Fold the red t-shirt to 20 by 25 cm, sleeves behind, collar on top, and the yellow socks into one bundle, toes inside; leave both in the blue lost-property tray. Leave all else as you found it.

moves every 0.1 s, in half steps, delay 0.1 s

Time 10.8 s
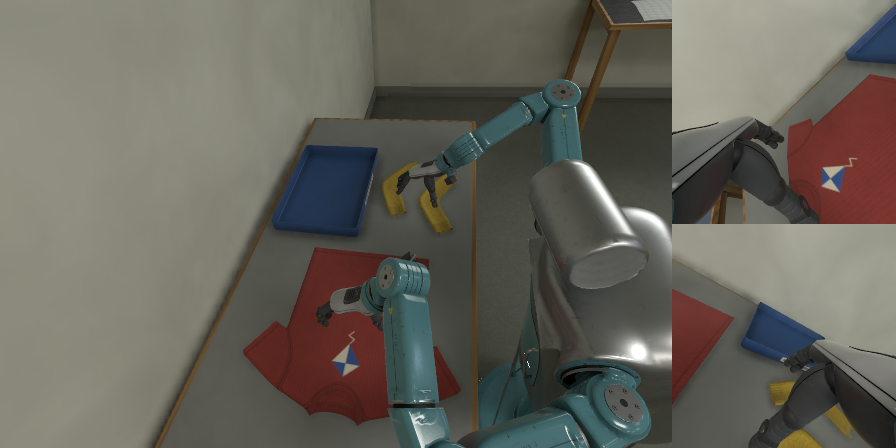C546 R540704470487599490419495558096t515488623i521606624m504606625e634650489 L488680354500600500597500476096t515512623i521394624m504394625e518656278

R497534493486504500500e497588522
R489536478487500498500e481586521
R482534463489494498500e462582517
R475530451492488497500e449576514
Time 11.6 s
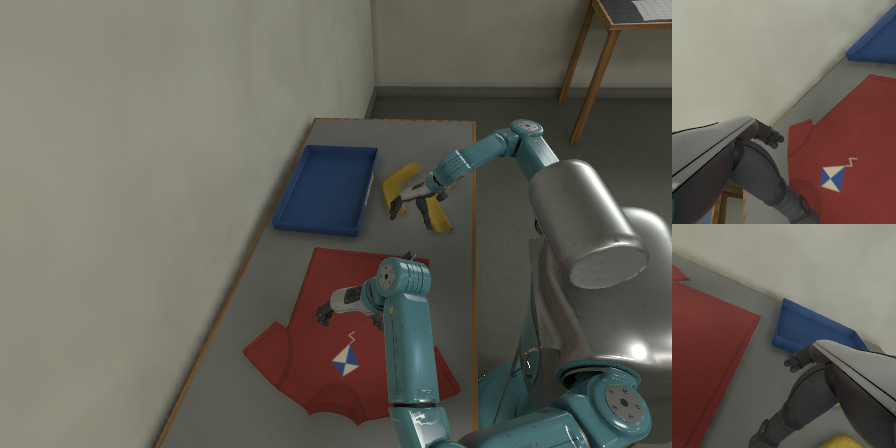C546 R531715453494597477412505548096t515488623i521606624m504606625e615679494 L488680354500600500597500476096t515512623i521394624m504394625e518656278

R473502440511478498500e425510493
R475498444514478497500e428500492
R478496451516480499500e433494488
R483494457516482499500e441488487
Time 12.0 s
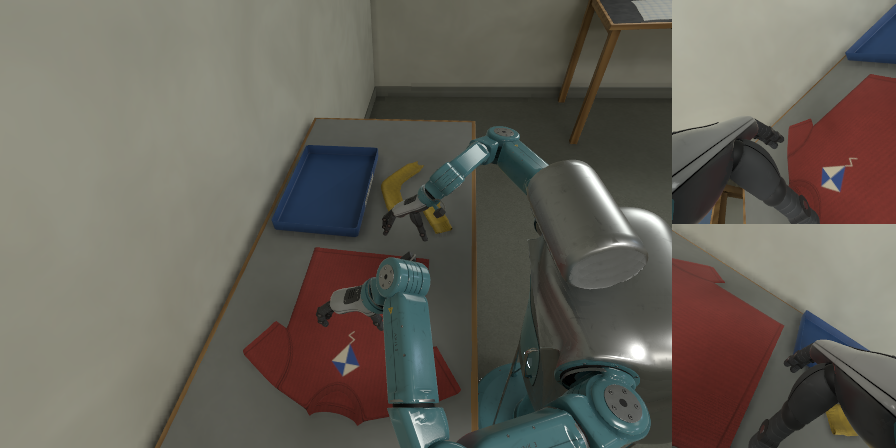C546 R526715441498599486406503534096t515488623i521606624m504606625e600680493 L488680354500600500597500476096t515512623i521394624m504394625e518656278

R488492465516484499500e450484488
R489492473514488500500e459482489
R492494480512490501500e470484491
R495496487510492500500e477488491
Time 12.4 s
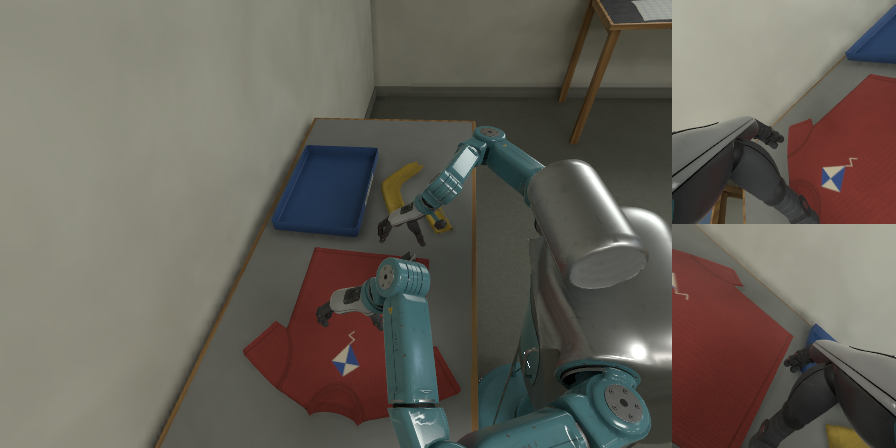C546 R524714436500600497403500525096t515488623i521606624m504606625e591676490 L488680354500600500597500476096t515512623i521394624m504394625e518656278

R496498492e485492494
R498498496503498499500
hold
hold
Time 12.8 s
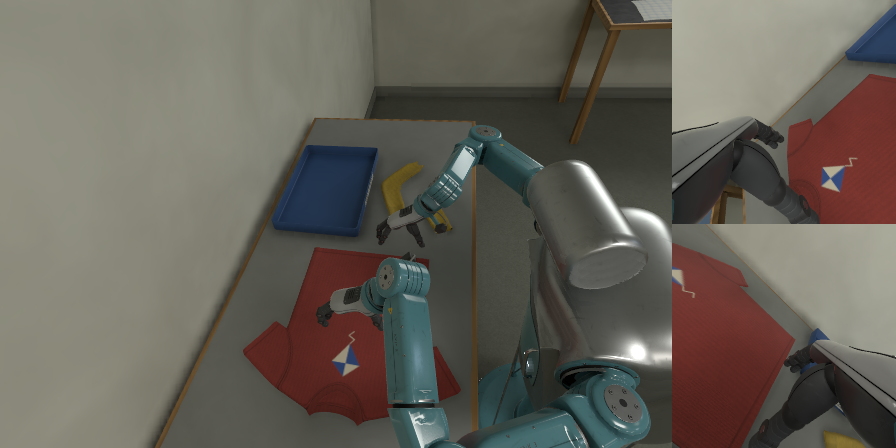C546 R523713435500600500403500523096t515488623i521606624m504606625e588675489 L488680354500600500597500476096t515512623i521394624m504394625e518656278

hold
hold
Rt500502501i500498501m500497500 L503506492t500498501i500502501m500503500
R500502500t500508501i500492501m500492500 L506512485t500492501i500508501m500508500
R501504498t500511501i500489501m500488500 L509520472t500489501i500511501m500512500
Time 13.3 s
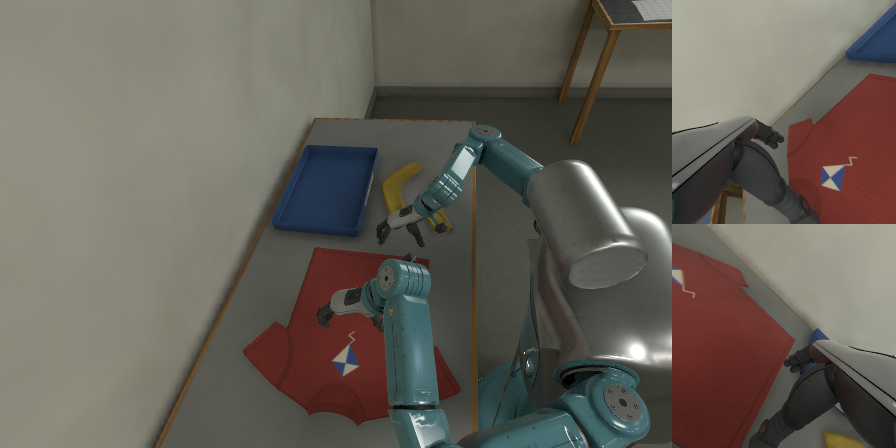C546 R523713435500600500403500523096t515491624i521602625m504603625e589675489 L489681352500600500597500476096t515509624i521398625m504397625e518656277

R500506500t500512500i500487500m500488500 L511528466t500488500i500513500m500512500
R500506500t500512500i500489500m500488500 L513536460t500488500i500511500m500512500
R500508500t500512500i500489500m500488500 L515542457t500488500i500511500m500512500
R500510500t500514500i500488500m500488500 L515544457t500486500i500512500m500512500
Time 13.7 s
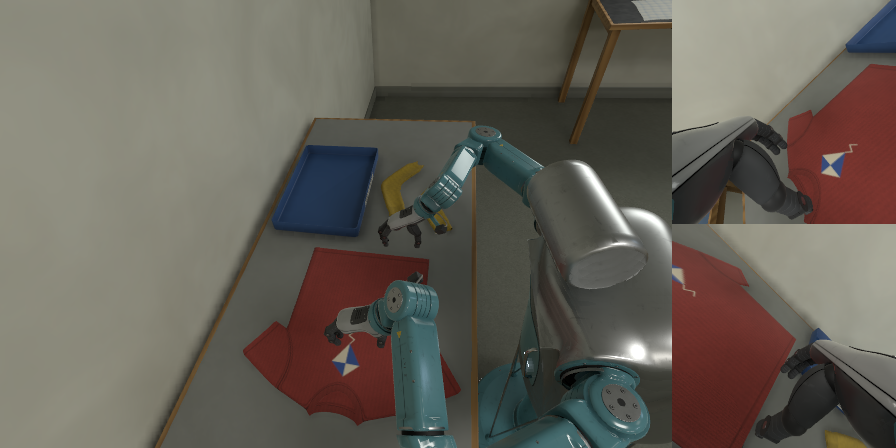C546 R523715435500600500403500523066t515506624i521587626m504588625e589676490 L492688344500600500597500476066t515494624i521413626m504413625e521661268

R500512500t500502500i500499500m500499500 L514546459t500496500i500501500m500501500
R500514500t500510500i500495500m500498500 L513546463t500486499i500508499m500504499
R500514500t500501500i500498500m500497500 L512548465t500498500i500504500m500504500
R500514500t500504500i500495500m500495500 L511548469t500497500m500505500
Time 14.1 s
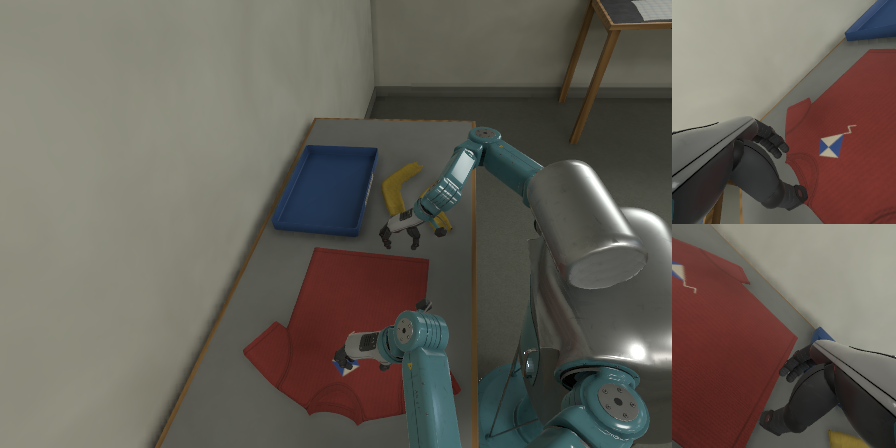C546 R523717435500600500403500523051t515515624i521580626m504582625e589677490 L494698336500600500597501476046t515482624i521422625m504419625e526667259

R500516500i500497500m500495500 L510550471t500499500i500502500m500501500e525516466
R500516500t501512498i500492499m500497499 L510550475500498500500t501485498i500509499m500503500
R500516500t500501500i500499500m500498500 L507552478t500501500i501500500m500502500
R500518500 L505554482i500498500
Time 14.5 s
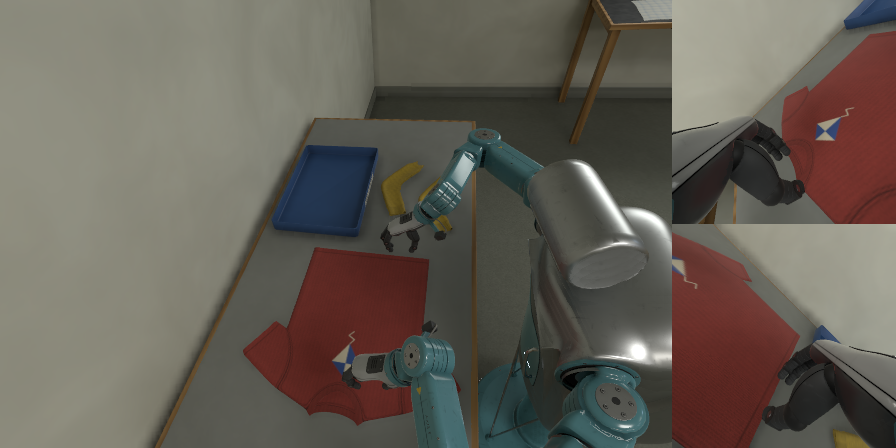C546 R523721435500600500403500523039t516522624i521574625m504577625e589678490 L496709331500600500597500477035t516475623i521428625m504423625e531671252

R500518500 L506552485
R500518500 L506552487
R500520500 L505554489
R500520500 L503552492
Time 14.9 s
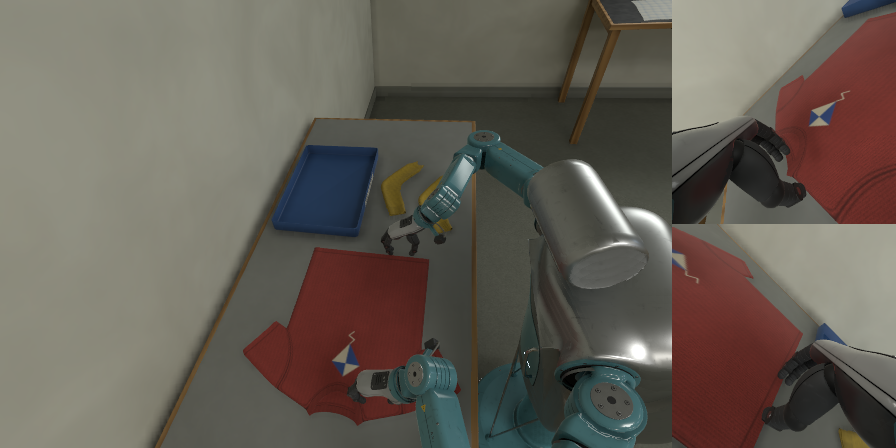C546 R523725435500600500403500523045t515517624i521577626m504577625e590680489 L498720328500600500597500477045t515483624i521423625m504423625e534676249

R500520500500502500500 L502546497
R500514500 L501536498
R500510500 L501526498
hold
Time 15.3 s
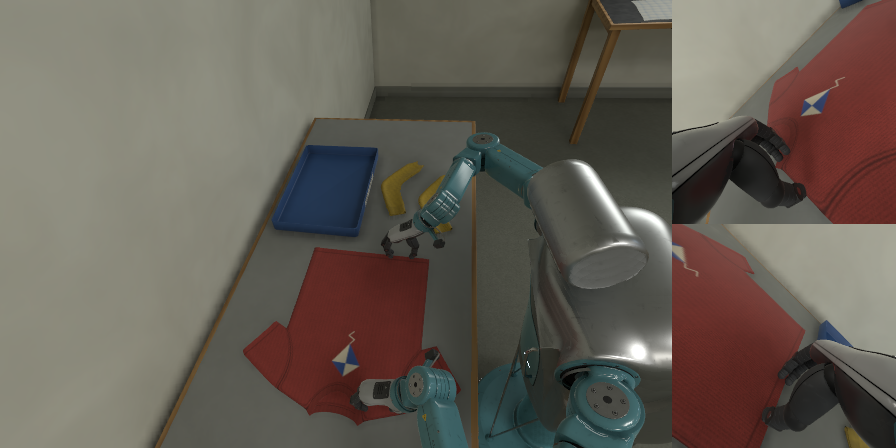C546 R523728435500600500403500523045t515517624i521577626m504577625e590682489 L498728327500600500597500477045t515483624i521423625m504423625e535680248

R500502500 L500504500
hold
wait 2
R500504500 L500504500
R500510500 L500510500
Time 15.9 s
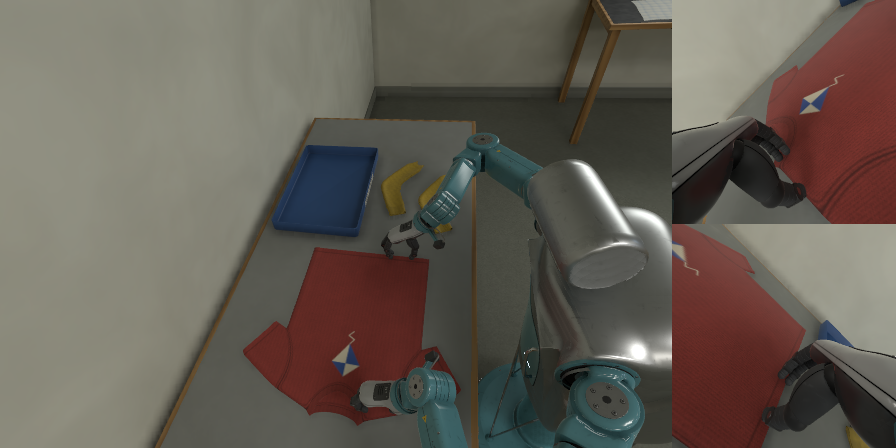C546 R523728435500600500403500523045t515517624i521577626m504577625e590682489 L498729327500600500597500477045t515483624i521423625m504423625e535680248

R500512500 L501512503
R500512500 L501512503
R499512502 L501512503
R501512503 L501512503
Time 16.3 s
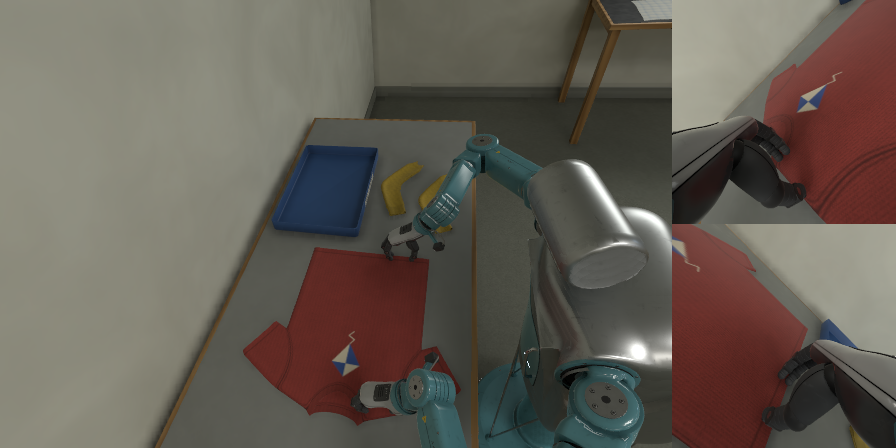C546 R523731435500600500403500523045t515517624i521577626m504577625e590683489 L498731328500600500597500477045t515483624i521423625m504423625e535681249

hold
R500502500
hold
L500500500
hold
R500502500 L500502500
R500504500 L500504500
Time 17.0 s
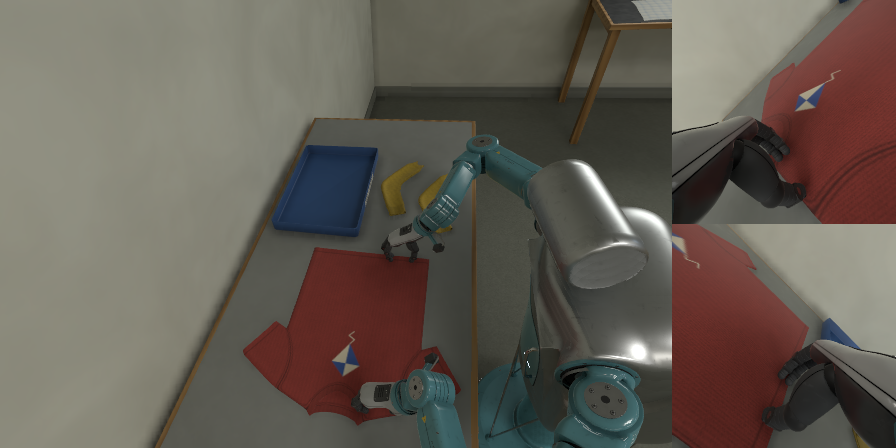C546 R523732435500600500403500523045t515517624i521577626m504577625e590684489 L498732328500600500597500477045t515483624i521423625m504423625e534682249

R500504500 L500504500
hold
Lm500499500
hold
hold
R500504500 L500504500i500499500
Rt500499500m500501500 Li500499501m500499501
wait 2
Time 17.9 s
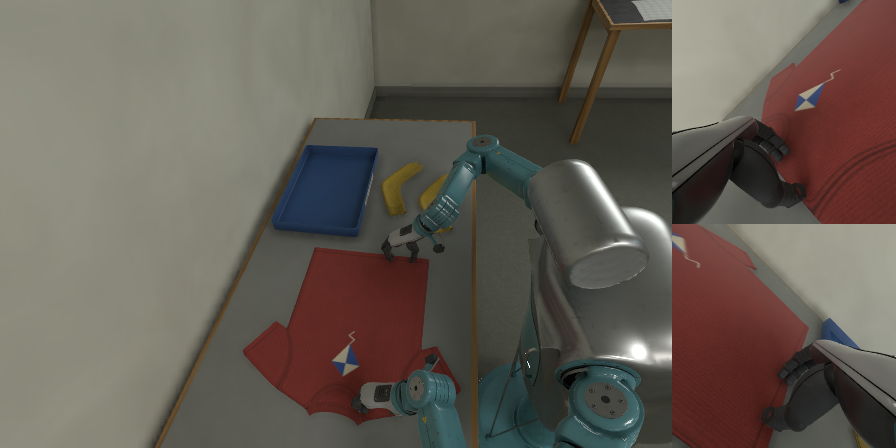C546 R523732435500600500403500523045t515517624i521577626m504577625e590684489 L498732328499600500597501477045t515484624i521423626m504423625e535682249

R500504500t500504500i500495500m500496500 L500506500t500495500i500505500m500505500
Rt500505500 Li500506500
Ri500494500m500495500 Li500506500m500505500
R500504500500500500500t500504500i500494500m500496500 Lt500496500i500507500m500505500
Rt500504500i500494500m500496500 Lt500496500i500507499m500505500
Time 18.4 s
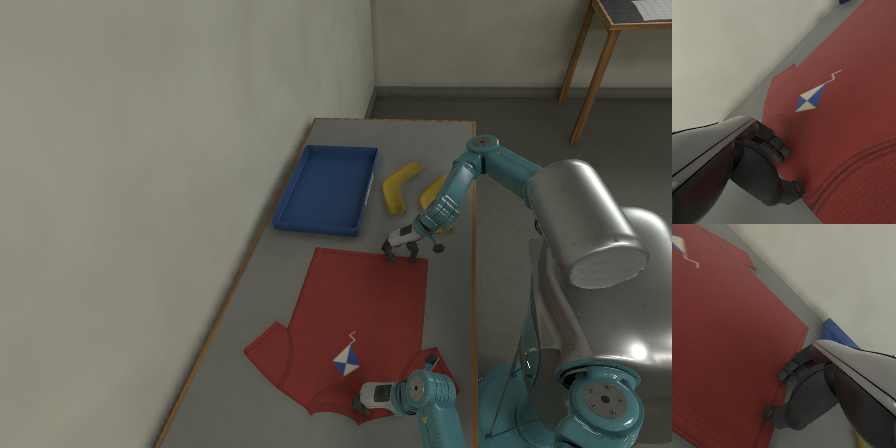C546 R523732435500600500403500523037t515520624i521572626m504573625e590684489 L498732328499600501597501477037t515479624i521428626m504428625e535682249

Rt500504500i500494500m500496501 Li500507499m500505500
Rt500505500i500493500m500496501 Lt500496500i500507500m500505500
Rt500505500i500493500m500495500 Lt500496500m500505500
Rt500505500i500493500m500495500 Lt500496500i500505500m500505500
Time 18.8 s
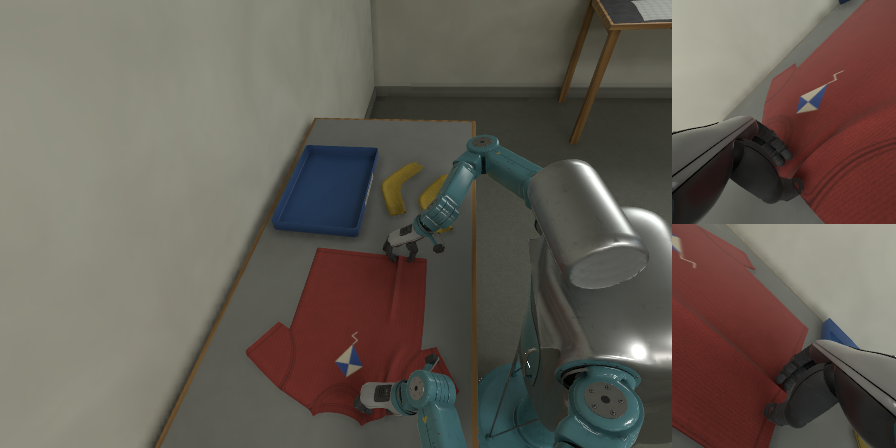C546 R523732435499600500403499523028t515524625i521565626m504568626e590684489 L498732328499600501597501477026t516476624i521435626m504434625e535682249

Rt500505500i500493500m500495500 Lt499496500i500507500m500505500
Rt500505500i500492499m500495500 Lt499495500i500507500m500505500
Rt500506500i500492499m500495500 Lt499495500i500507500m500505500
Rt500506500i500492499m500495500 Lt500495500i500508499m500505500
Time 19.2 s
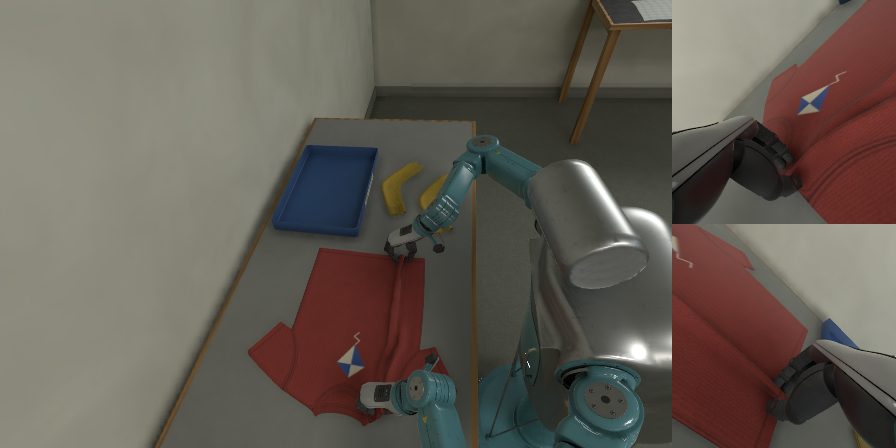C546 R523732435499600500403499523016t515528625i521557626m504561625e590684489 L498732328499600501597501477015t515471624i521441626m504440625e534682249

Rt500506499m500495500 Lt500495500i500508499m500505500
Rt500506499i500494499m500495500 Lt500495500i500507499m500505500
Rt500506500i500495499m500495500 Lt500494500i500506499m500505500
Ri500495499m500495500 Lt500493500i500506499m500505500
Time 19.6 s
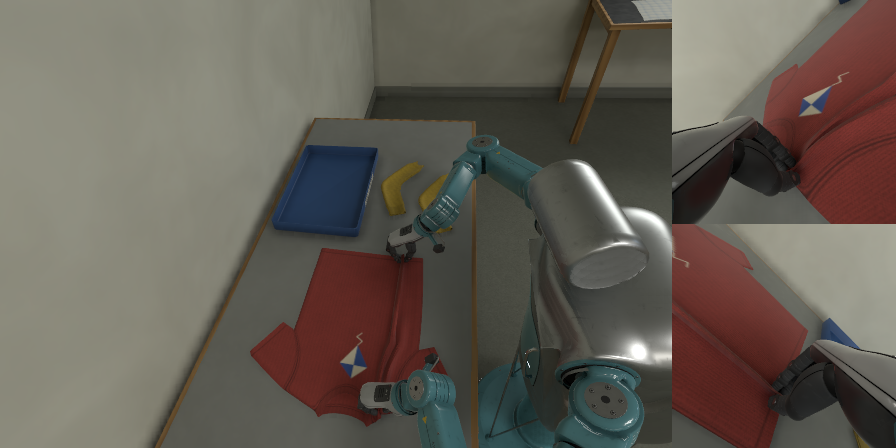C546 R523732435500600500403500523004t515534624i521551626m504555625e590684489 L498732328499600501597501477005t515467625i521448626m504446625e534682249

Rt500506500m500495500 Lt500492499m500505500
R500506500t500501499m500495500 Lt500497499m500506500
Ri499498499m500495500 Lt500488497i499506498m500503499
Rt501517494i498490496m500496497 Lt502474491i498514494m500507496
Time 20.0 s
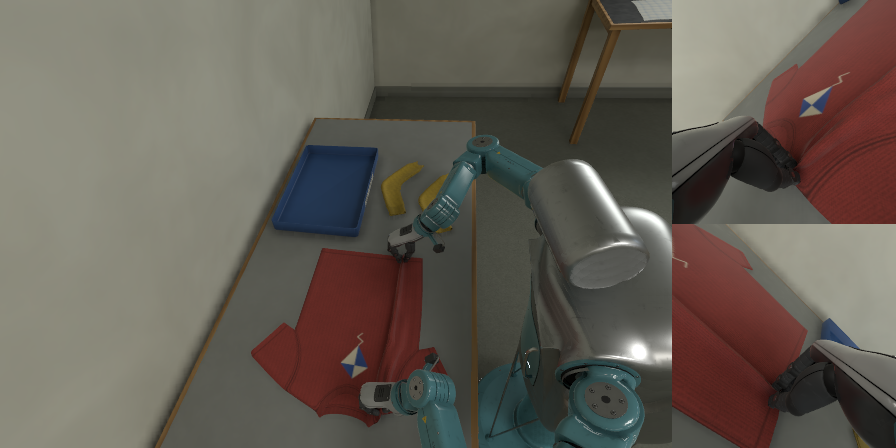C546 R523732435499600500403499523001t515534625i522550625m504550626e590684489 L498732328499600500597501477002t515467626i521451625m504450626e534682249

Rt503530488i497483492m500493495 Lt504462483i497521489m501510493
Rt505540481i497477488m501491493 Lt505459480i497525487m501512493
Li498525487
Ri496478488
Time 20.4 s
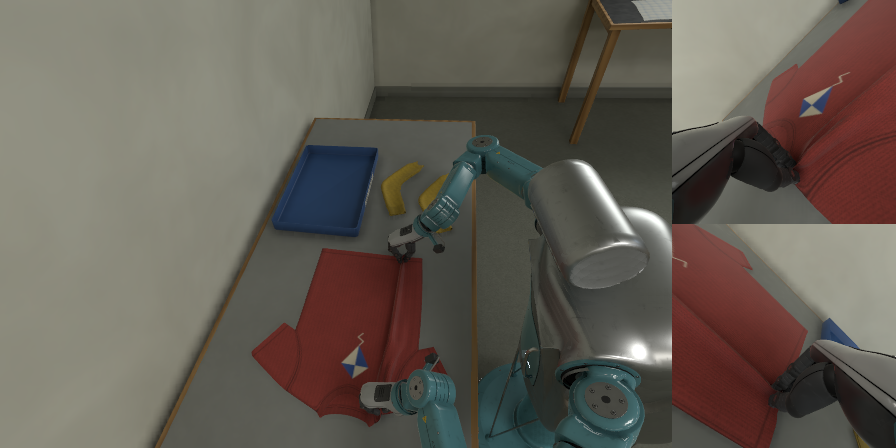C546 R523732435500600500403500523000t516536625i522548625m506548624e590684489 L498732328499600500597501477000t516465626i521450626m507449626e534682249

Rt504537482
Lm498512493
Rm497491495
hold
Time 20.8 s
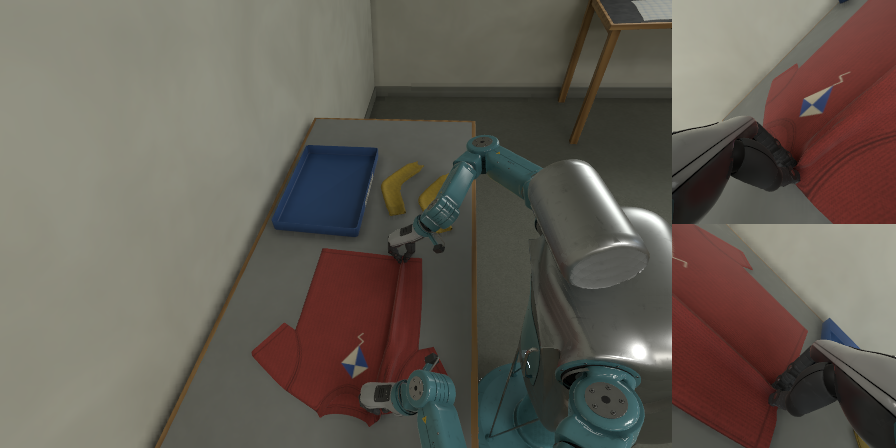C546 R523732435500600500403500523000t516537625i522549625m507549624e590684489 L498732328500600500597501477000t516465626i522450626m507449626e534682249

hold
Ri496476487
R500502500t504537482 L500504500
R500496500 L500498500
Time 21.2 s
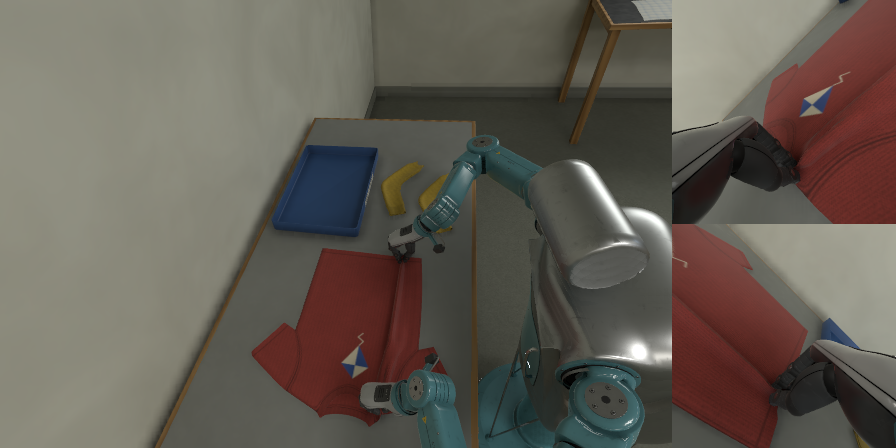C546 R523732435500600500403500523000t516537625i522549625m503546623e590684489 L498732328500600500597500477000t516465626i522450626m507449626e534682249

R499488502 L500490500e498486499
R499478502 L500478500e497484501
R502470501 L500470500
R500464500 L498464499
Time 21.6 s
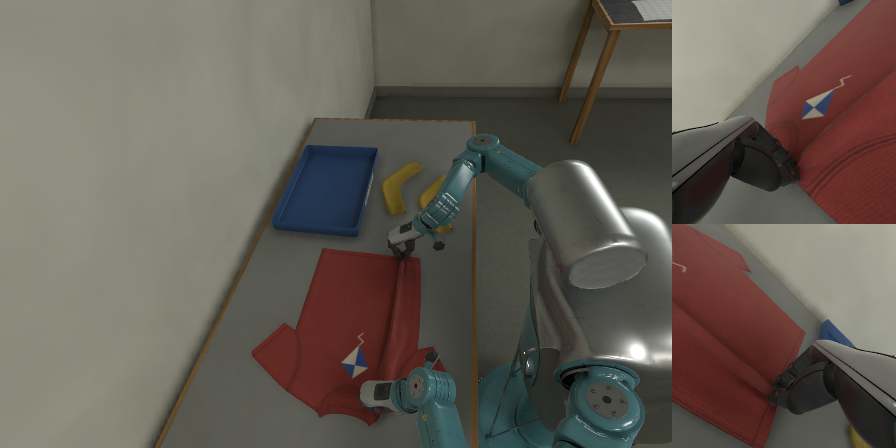C546 R523728435500600500403500523000t516538625i522550626m503546623e590682489 L498728328500600500597500477000t516465626i522450626m507449626e534679249

R500462500e497476501 L498462499
R500462500 L500462500
R500462500 L500462500
R500462500 L500462500
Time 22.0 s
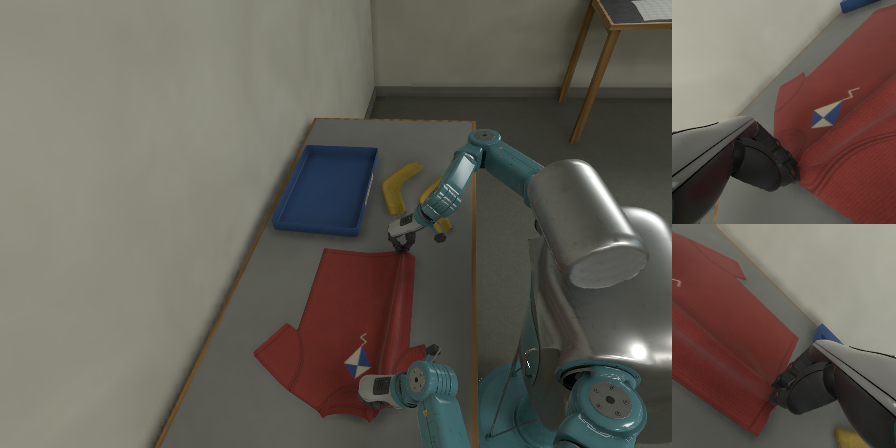C546 R523720435500600500403500523000t516538625i522550626m503546623e589678490 L498720328500600500597500477000t516465626i522450626m507449626e534676249

R500462500 L500460500
R500460500 L500460500
R500460500 L500462500
R499462502 L500462500
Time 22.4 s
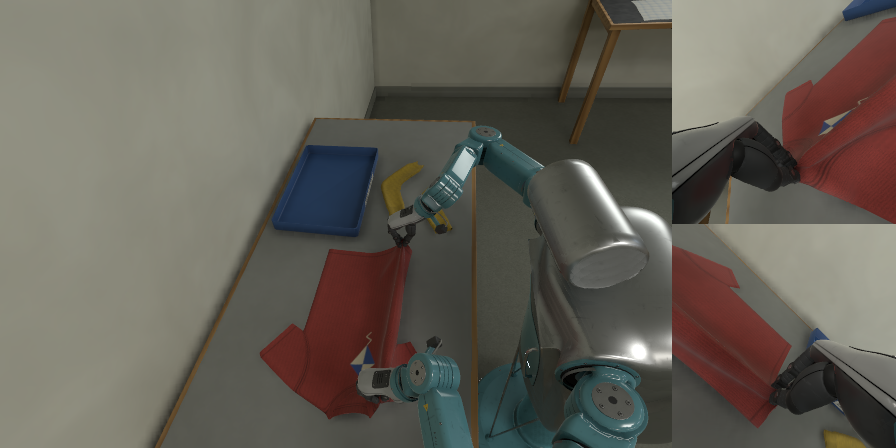C546 R523712435500600500403500523000t516538625i522550626m503546623e589675489 L498712328500600500597500477000t516465626i522450626m507449626e533673249

R500464500 L500464500
R502468501 L500468500
R500474500 L500474500
R500480500 L500480500
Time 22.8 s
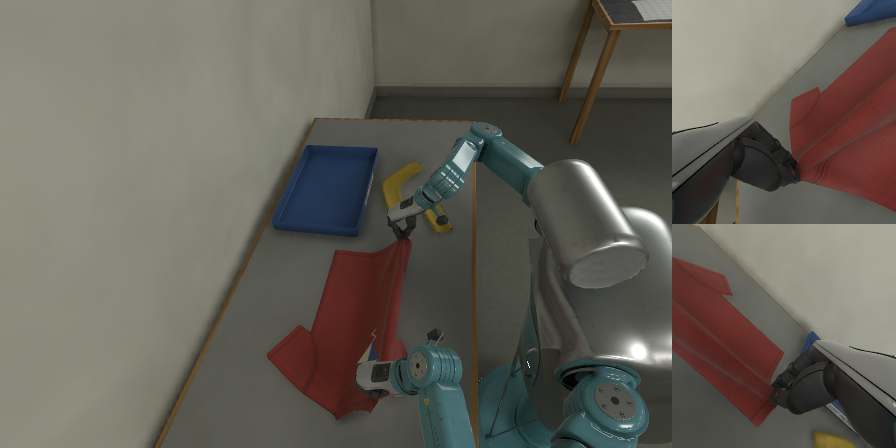C546 R523705435500600500403500523000t516538625i522550626m503546623e588672489 L498705328500600500597500477000t516465626i522450626m507449626e533670250

R500488500 L498488499
hold
hold
L500500500
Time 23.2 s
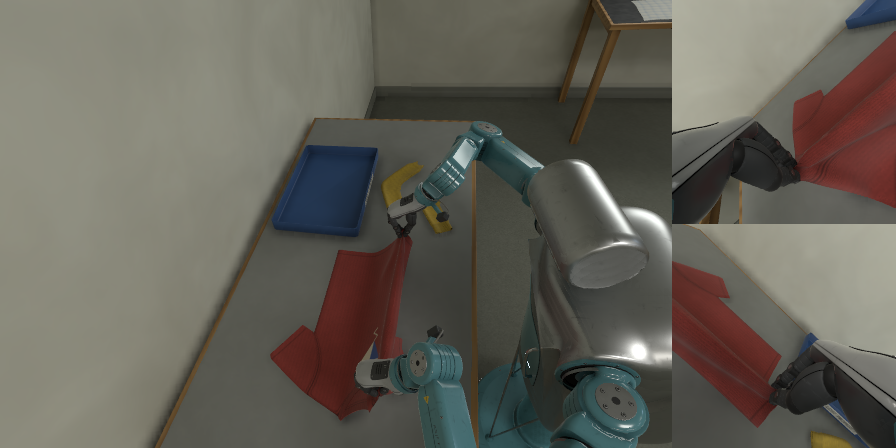C546 R523703435500600500403500523000t516538625i522550626m503546623e587671489 L498703328500600500597500477000t516465626i522450626m507449626e533670250

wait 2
R500492500 L500492500
R502482501 L503484499
R503472499 L506472499
R506464499 L506462499
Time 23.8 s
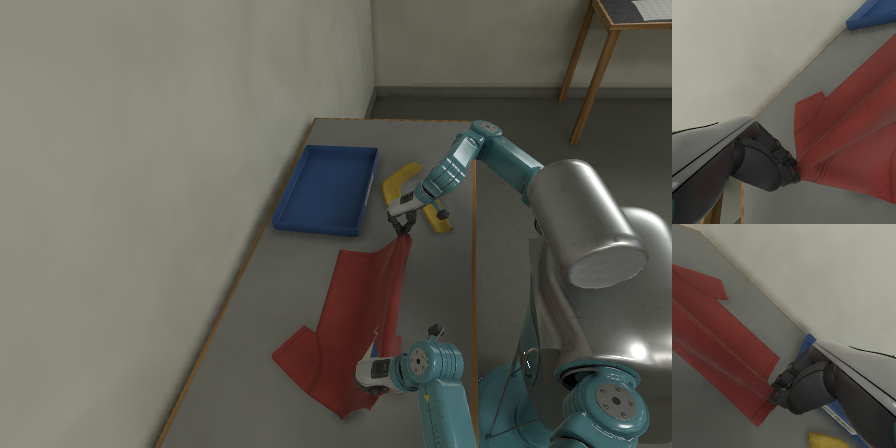C546 R524700435500600500403500523000t516538625i522550626m503546623e587670489 L499700327500600500597500477000t516465626i522450626m507449626e532669250

R507454497 L506454499e498472506
R508448498e498472499 L507450497
R508446498e498466496 L508446498
R508446498 L508444498
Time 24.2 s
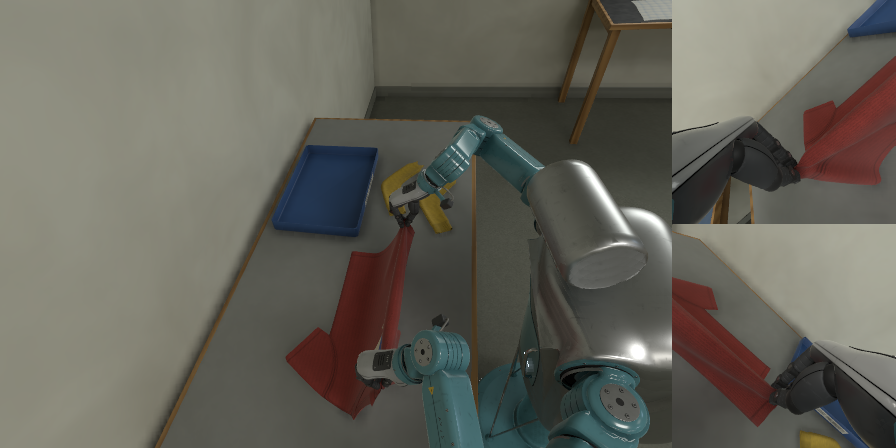C546 R525689435499600500403500523000t516538625i522550626m503546623e586664488 L500690327500600500597501477000t516465626i522450626m507449626e532663251

R508448498 L508446498
R508446498 L509446497
R509446497 L509446497
R509446497 L509448497
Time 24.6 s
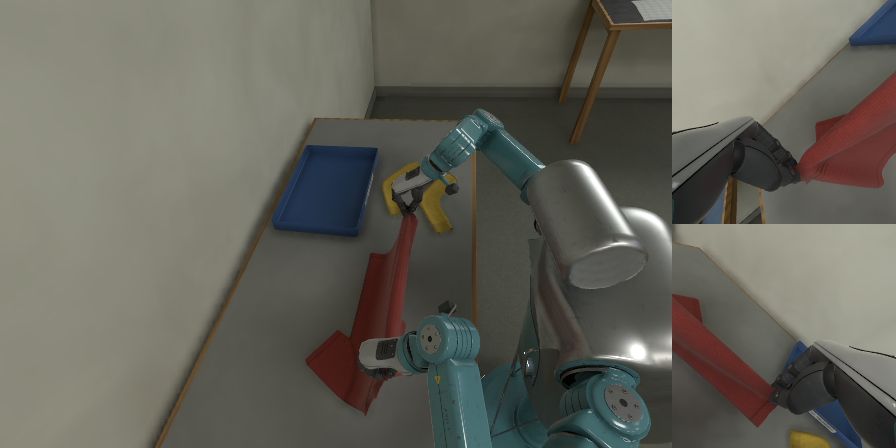C546 R527678434500600500403500524000t516538625i522550626m503546623e585659487 L502678327500600500597500477000t516465626i522450626m507449626e532658253

R511448498 L508448498
R511448498e500464493 L511448498
R511446498e510456492 L511446498e506464509
R511446498e513454492 L512446496e510460507
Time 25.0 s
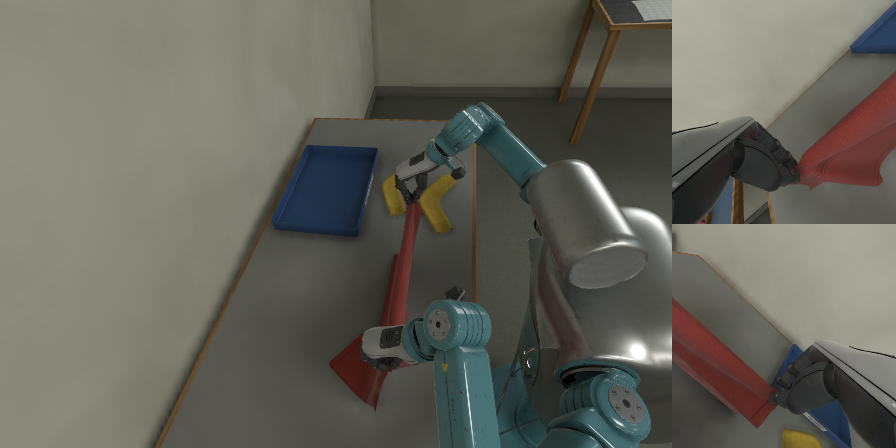C546 R530667434500600500403500523000t516538625i522550626m503546623e585652485 L504667326500600500597500477000t516465626i522450626m507449626e532652255

R512448496e514456490 L512448496e515454506
R512448496e514458490 L513448499e517456504
R514446497e517458490 L514446497e518456505
R514448497e518458488 L514448497e518460505
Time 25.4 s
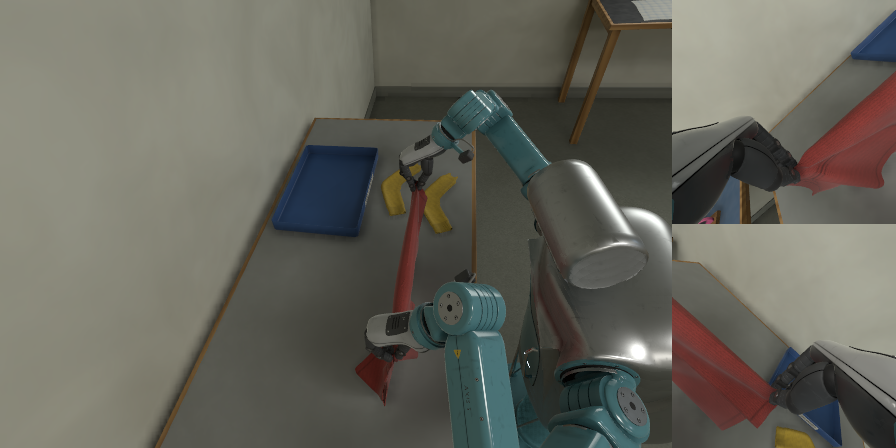C546 R532656433500600500403500523000t516538625i522550626m503546623e588643483 L507656326500600500597500477000t516465626i522450626m507449626e535643256

R514448497e516460487 L515448496e514466507
R514448497e512466486 L515448496
R517448497 L515448496
R517448497 L514448497
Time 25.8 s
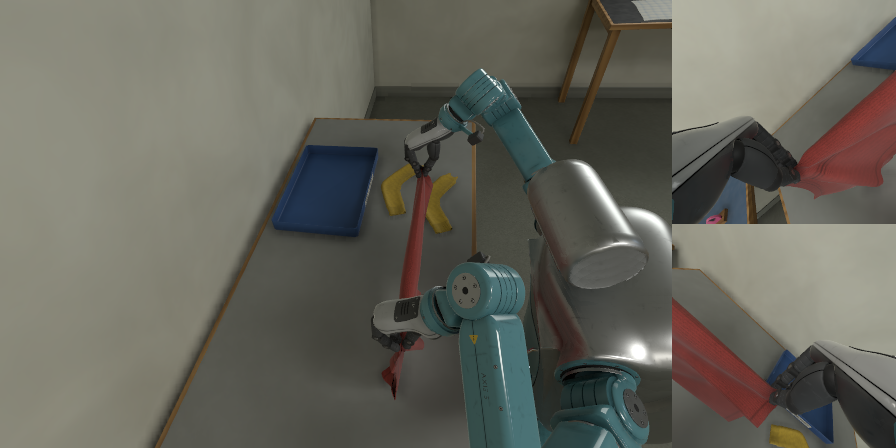C546 R535645432500600500403500523000t516538625i522550626m503546623e590635480 L510645325500600500597500477000t516465626i522450626m507449626e537637258

R514452497 L514452497
R512460496 L512460496
R509470497 L509470497
R507480497 L507478497
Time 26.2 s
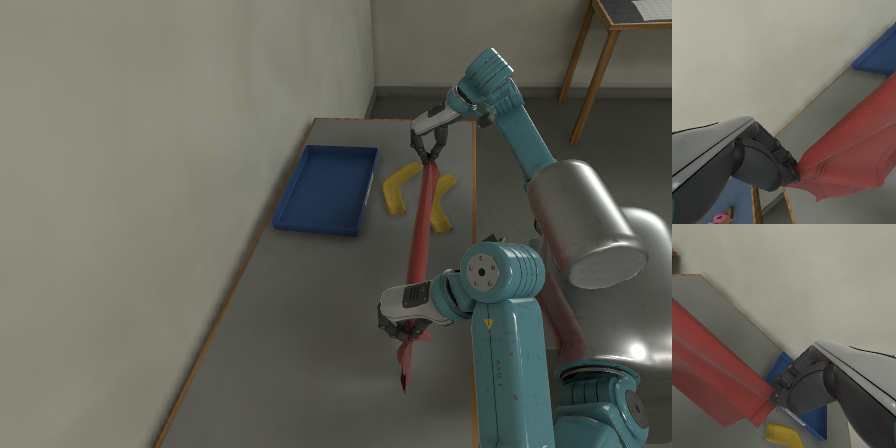C546 R538636431500600500403500523000t516538625i522550626m503546623e590631477 L513636324500600500597500477000t516465626i522450626m507449626e538633261

R503490499
hold
R500498500 L500500500
hold
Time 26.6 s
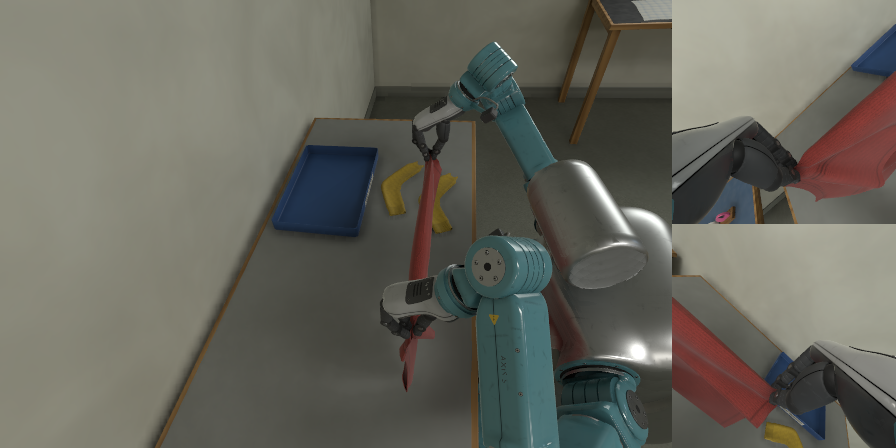C546 R538635431500600500403500523000t516538625i522550626m503546623e590630476 L513635324500600500597500477000t516465626i522450626m507449626e538632261

hold
hold
hold
hold
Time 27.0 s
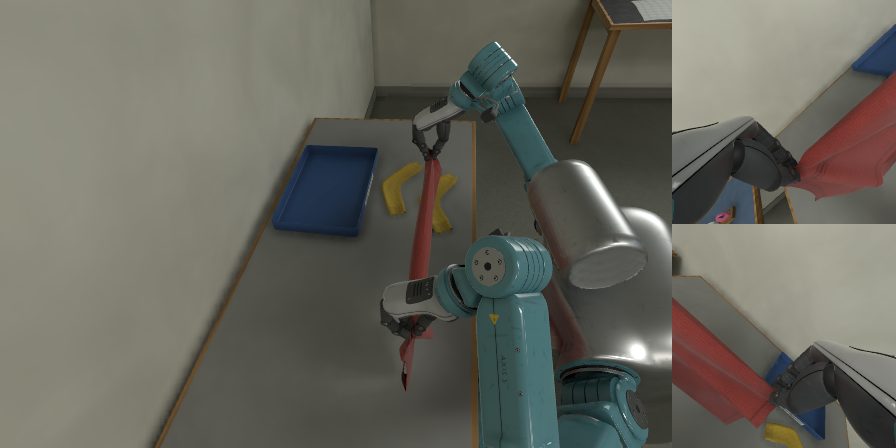C546 R538635431500600500403500523000t516538625i522550626m503546623e590630476 L513635324500600500597500477000t516465626i522450626m507449626e538632261

hold
hold
hold
hold
hold
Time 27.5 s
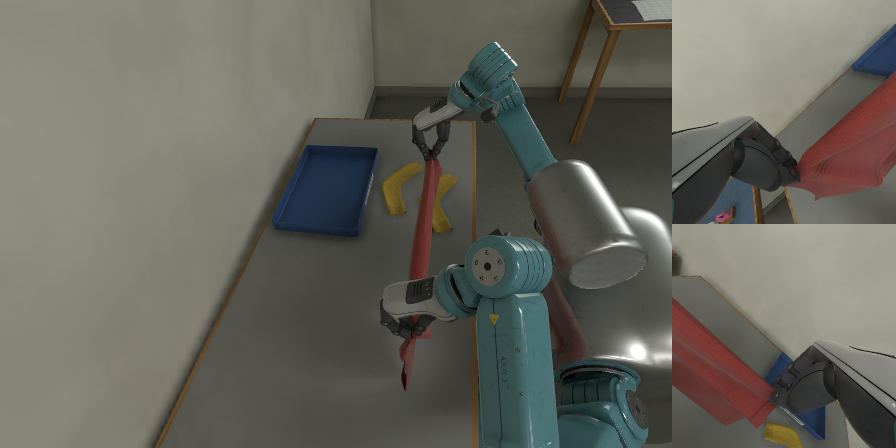C546 R538635431500600500403500523000t516538625i522550626m503546623e590630476 L513635324500600500597500477000t516465626i522450626m507449626e538632261

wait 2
R494504501 L494504501
R488508504 L488508504
R479514505 L479514505
R474520506 L474518506
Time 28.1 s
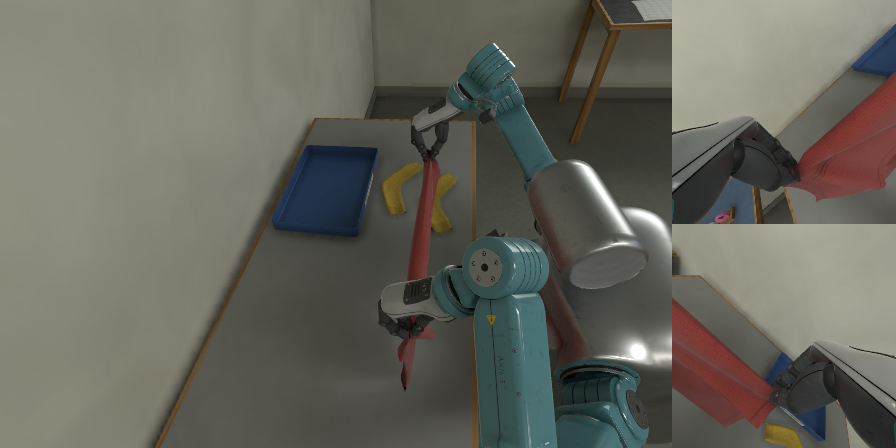C546 R537636432500600500403500523000t516538625i522550626m503546623e589631477 L511636324500600500597500477000t516465626i522450626m507449626e537633261

R470524509 L469524506
R467526509 L467528506
R466528508 L466528508e494510498
R464528507 L464528510
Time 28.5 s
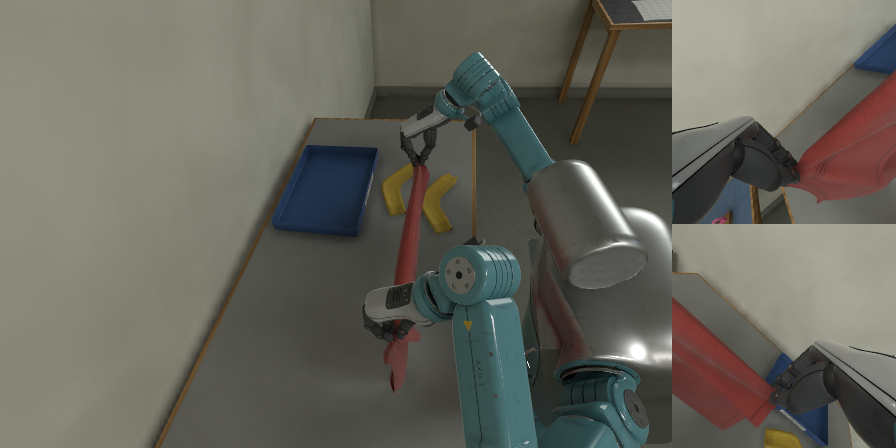C546 R530641434500600500403500524000t516538625i522550626m503546623e587635478 L505641326500600500597500477000t516465626i522450626m507449626e535636261

R466530508 L466528508
R466530508 L466530508
R464530510 L466530508
R466530508e493510503 L466530508
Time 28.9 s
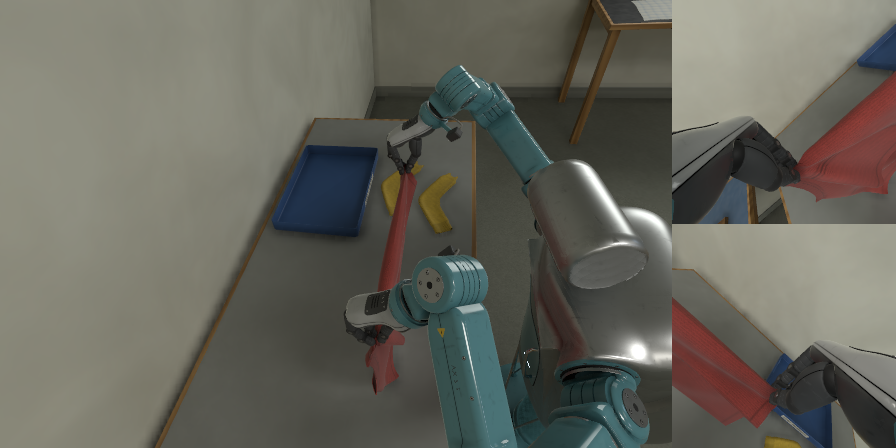C546 R523647435500600500403500523000t516538625i522550626m503546623e584638478 L497647328500600500597500477000t516465626i522450626m507449626e533639262

R466530508 L466530508
R466530508 L466530508
R466530508 L466530508
R467530506 L466532508
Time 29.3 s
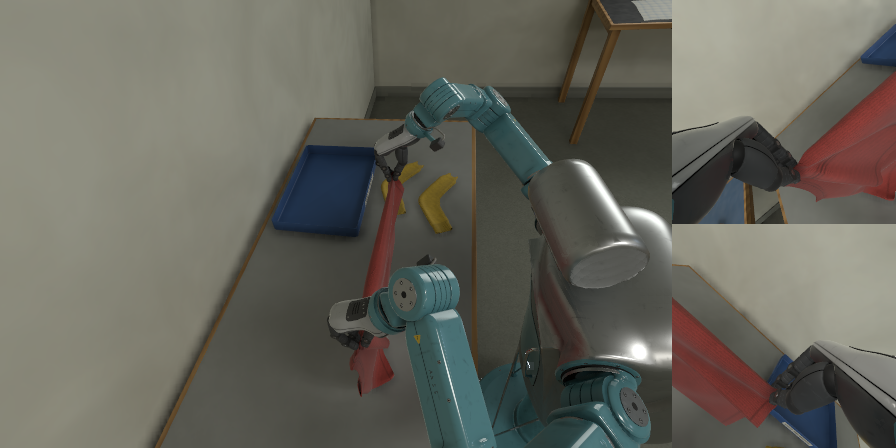C546 R515653437500600500403500524000t516538625i522550626m503546623e582641479 L490654329500600500597500477000t516465626i522450626m507449626e531642263

R468530507 L468532507
R468532507 L468532507
R467532509 L468532507
R467534509 L468532507
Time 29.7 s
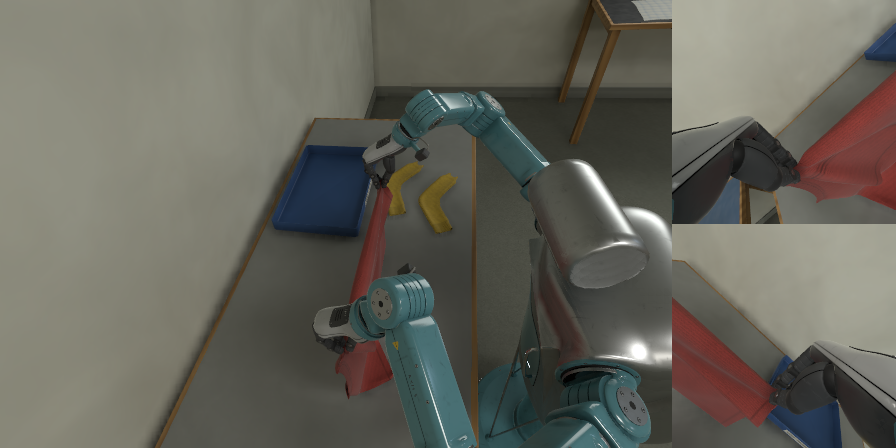C546 R508660438500600500403500523000t516538625i522550626m503546623e579644479 L483660331500600500597500477000t516465626i522450626m507449626e528645264

R468532507 L468532507
R468532507 L468532507
R468532507 L469532506
R470534509 L469532506
